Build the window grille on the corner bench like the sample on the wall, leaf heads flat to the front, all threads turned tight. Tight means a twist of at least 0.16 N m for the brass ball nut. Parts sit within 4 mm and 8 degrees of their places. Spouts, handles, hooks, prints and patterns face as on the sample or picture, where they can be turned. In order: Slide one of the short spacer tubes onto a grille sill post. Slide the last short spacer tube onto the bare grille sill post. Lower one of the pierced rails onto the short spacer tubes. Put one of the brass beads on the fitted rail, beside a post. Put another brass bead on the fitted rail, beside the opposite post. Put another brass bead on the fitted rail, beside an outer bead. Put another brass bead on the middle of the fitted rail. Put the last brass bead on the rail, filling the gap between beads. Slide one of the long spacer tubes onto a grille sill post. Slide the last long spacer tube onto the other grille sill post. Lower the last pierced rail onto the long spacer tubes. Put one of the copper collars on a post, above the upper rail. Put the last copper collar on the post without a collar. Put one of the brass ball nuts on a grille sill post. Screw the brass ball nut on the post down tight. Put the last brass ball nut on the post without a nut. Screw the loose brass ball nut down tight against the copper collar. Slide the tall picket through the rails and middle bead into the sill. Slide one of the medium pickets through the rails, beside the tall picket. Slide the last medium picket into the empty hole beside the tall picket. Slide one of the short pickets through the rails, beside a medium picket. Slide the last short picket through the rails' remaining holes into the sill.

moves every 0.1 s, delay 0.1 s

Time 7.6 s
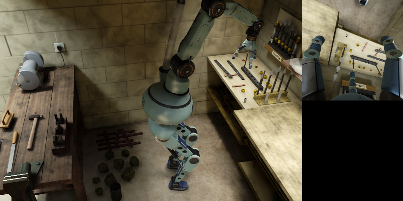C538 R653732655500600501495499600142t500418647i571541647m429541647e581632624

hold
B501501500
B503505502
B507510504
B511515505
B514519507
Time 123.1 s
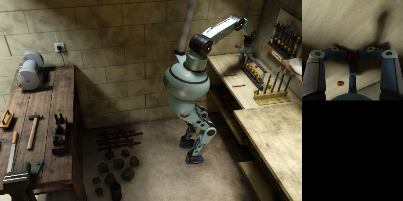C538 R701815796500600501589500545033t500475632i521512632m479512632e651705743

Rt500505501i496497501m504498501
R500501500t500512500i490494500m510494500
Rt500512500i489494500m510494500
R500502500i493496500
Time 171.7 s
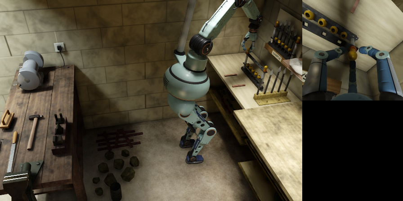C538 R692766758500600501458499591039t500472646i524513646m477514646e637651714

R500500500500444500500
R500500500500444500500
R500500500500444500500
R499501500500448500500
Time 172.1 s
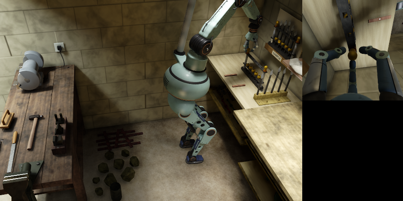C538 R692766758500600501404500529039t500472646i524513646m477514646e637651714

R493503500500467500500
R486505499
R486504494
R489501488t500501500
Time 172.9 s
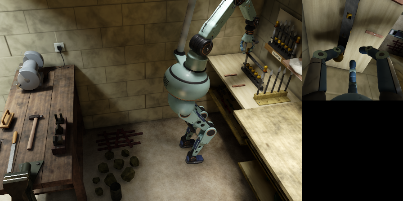C538 R682768753500600501400500501041t500469647i524513646m477514646e633647712

R492500516t500507498
R498501520
R507502517t500498501
R513502512t500495502
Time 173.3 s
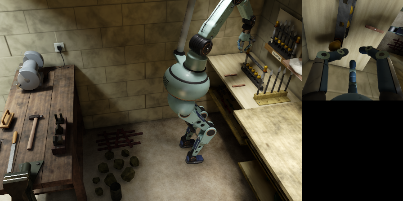C538 R681768760500600501400500501034t500480644i524513646m477514646e633648715

R515501505t500493503
R515501497t500490503
R513501490t500491503
R509501482t500488503
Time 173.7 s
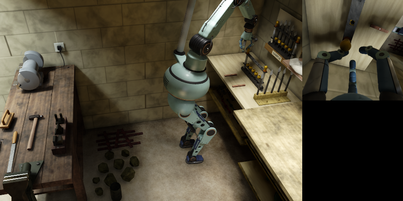C538 R686768762500600501400500500037t500475646i524513646m477514646e635650716

R502502478t500492502
R495500481
R490499489t500503499
R488500495t500504499
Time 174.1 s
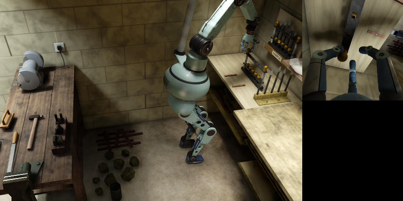C538 R685768754500600501400500501044t500465648i524513646m477514646e634648712

R487500502t500506499
R487500509t500508498
R491500516t500509498
R498500521t500505499
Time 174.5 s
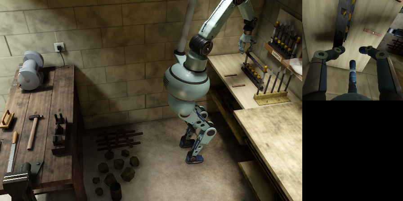C538 R680768755500600501400500502037t500475646i524513646m477514646e632646713

R507501519
R513502513t500496501
R516502505500499501500t500494502
R516502498t500492503
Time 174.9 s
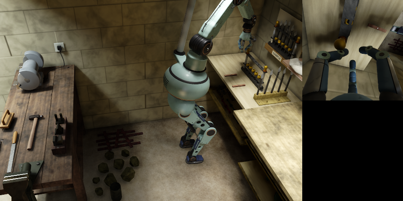C538 R683768762500600501400500501035t500478645i524513646m477514646e634649716

R513501490t500492502
R510501484t500490503
R513497484t500493501
R516492493
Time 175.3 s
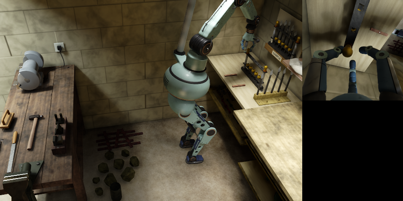C538 R689768757499600501400499500042t500468648i524513646m477514646e636650714

R511494500t500502499
R504499501t500504499
hold
hold
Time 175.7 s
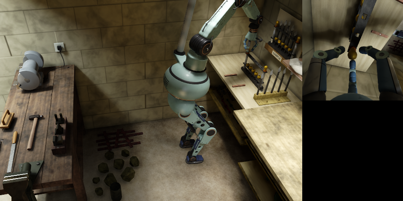C538 R692766757499600501400499501040t500471647i524513646m477514646e637651714

R493504501
R486508500t500501500
R486506495
R489502489
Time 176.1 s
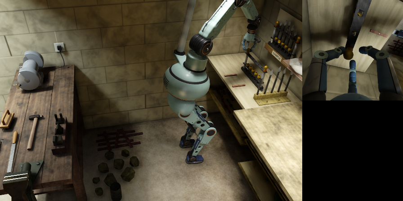C538 R688768757500600501400500501042t500468647i524513646m477514646e636650714

R488501489
R485500494t500506498
R482499501t500507498
R480500508t500508498
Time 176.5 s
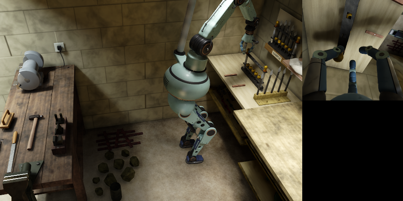C538 R682769753499600501400499501041t500469647i524513646m477514646e633647712

R487499517t500507498
R497500522t500503500
R508501520500500500500t500500501
R516500516t500497501
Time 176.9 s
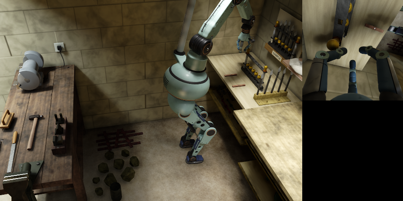C538 R680768761500600500400500501037t500476646i524513646m477514646e633648716

R520500507
R520500497
R517500487t500499500
R512500482
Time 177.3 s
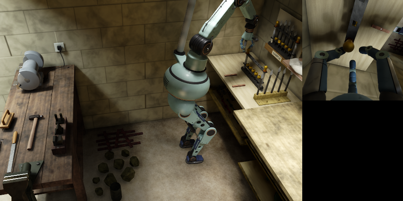C538 R688768761499600501400499501039t500473646i524513646m477514646e637651716

R510496487
R509492495
R506494500
hold
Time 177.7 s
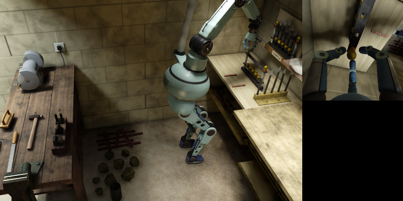C538 R692766758500600501400500501039t500473646i524513646m477514646e637651714

hold
hold
Rt500512500i490495500m510494500
hold
Rt500512500i489494500m511494500
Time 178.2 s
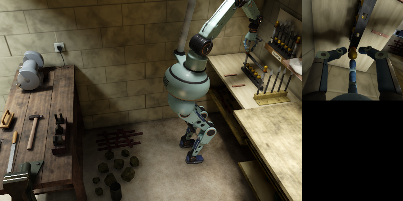C538 R692766758500600501400500501024t500481647i518510647m483510647e637651714

Rt500502498i497498498m503498498
Rt500509494i488493492m511493492
Rt500516490i480488486m520488486
Rt500519489i477487484m523487484
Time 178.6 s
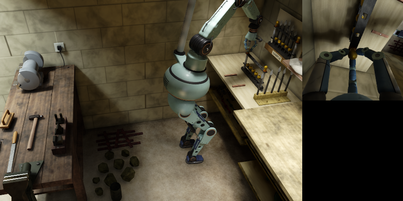C538 R692767758500600501400500501020t500482646i516509646m485508646e637651714

Ri478487486m522488486
R500498500500512500500t500518491
R500498500500532500500
R500498500500546500500
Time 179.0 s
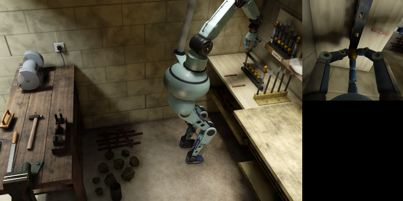C538 R692767758500600501405499532020t500482645i516509645m485509645e637651714

R500498500500551500500
R500498500500552500500
R500498500500552500500
R500498500500551500500
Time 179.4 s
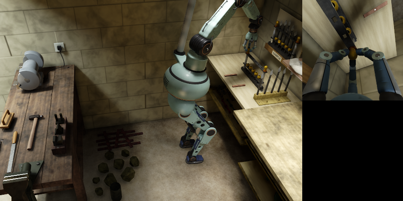C538 R692767758500600501446499584020t500482646i516509646m485509645e638651714

R500498500500552500500
R499498500500553500500
R499498500500552500500
R500498500500552500500
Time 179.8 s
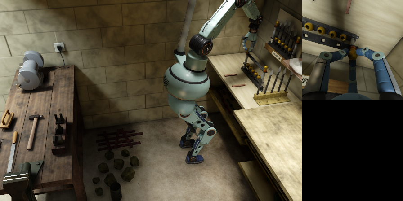C538 R692767758500600500520500598020t500482646i516509645m485509645e637651715

R500498500500552500500
R500498500500553500500m521487486
R500498500500552500500
R500498500500552499500
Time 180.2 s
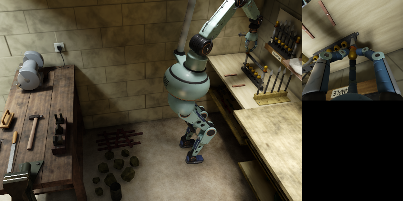C538 R692767758499600500583501556020t500482646i516509645m485508645e638651715

R500498500500552499500
R500498500501552500500
R500498500501552500500
R500498500500551500500
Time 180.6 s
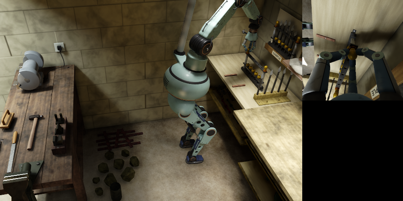C538 R692767758500600501598501482020t500482646i516509645m485508645e638651714

R500498500500552500500
R500498500500540500500
R500498500500520500500
hold
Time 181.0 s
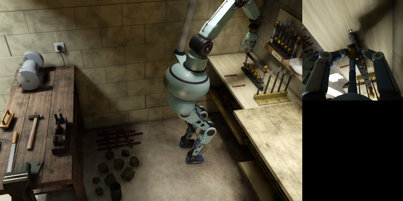C538 R692767758499600501574501432020t500482646i516509645m485508645e638651714

hold
R500498500500523500500
R500498500500546500500
R500498500500555499500
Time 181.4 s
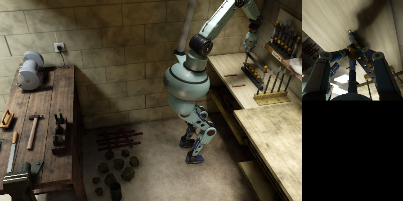C538 R692767758499600501548501412020t500482646i516509645m485508645e638651714

R500498500500557499500
R500498500500556500500
R500498500500552500500
R500498500500534500500
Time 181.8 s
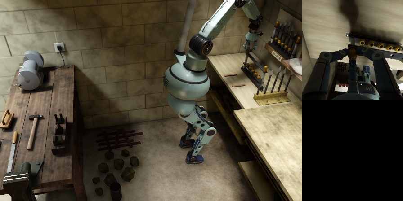C538 R692767758500600501469500405020t500482646i516508645m485509645e637651714

hold
Rm520485486
hold
R500498500500502500500
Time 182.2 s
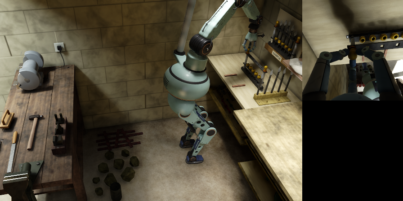C538 R692767758500600501458500409020t500482646i516508646m485509645e637651714

R500498500500515500500
R500498500500526500500
R500498500500520500500
hold
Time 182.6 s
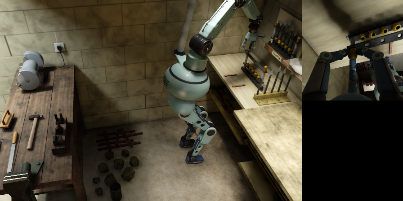C538 R692767758500600501437500423020t500482646i516508646m485509645e638651714

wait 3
R500497500
R500496500
hold
Rt500518490i477489485m519484486
hold
hold
Rt500509496i488494494m510492494
Rt500500501i500499500m501500500
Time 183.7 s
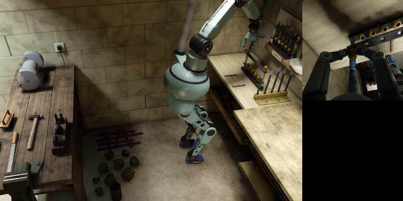C538 R692767758500600501436500423020t500482646i516508646m485509646e637651714

Rt500498500i502501500m498501500
Rt500496500i503502500m497502500
Rt500494499i505503499m495503499
Rt500494500i505504500m494503500
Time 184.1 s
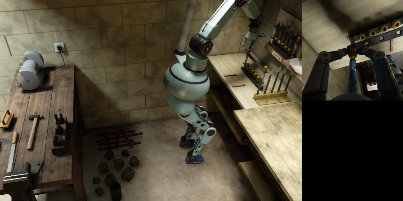C538 R692766758500600501436500423028t500478646i519510646m482511646e637651714

hold
Ri502502501m497501501
R500500499500488500500
R500500500500466500500
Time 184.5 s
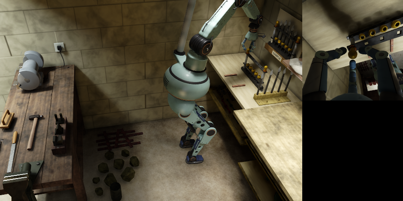C538 R692766758500600501442500419037t500474646i523513646m477513646e637651714

R500500500500451500500
R500500500500446500500
R500500500500446500500
R500500500500445500500
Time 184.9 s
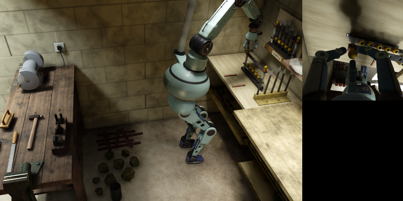C538 R692766758500600501514501401037t500474646i524513647m477513646e637651714

R500500500500445500500
R500500500500445500500
R500500500500444500500
R500500500500446500500
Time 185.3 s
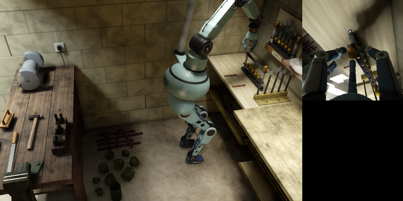C538 R692766758500600501582501443037t500474646i524513647m477513646e637651714

R500500500500446500500
R500500500500446500500
R500500500500445500500
R500500500499445500500
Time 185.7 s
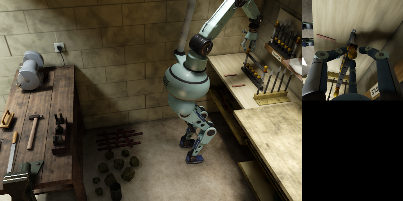C538 R692766758500600501598500521037t500474646i524513647m477513646e637651714

R500500500499445500500
R500500500500445500500
R500500500500446500500
R500500500500446500500
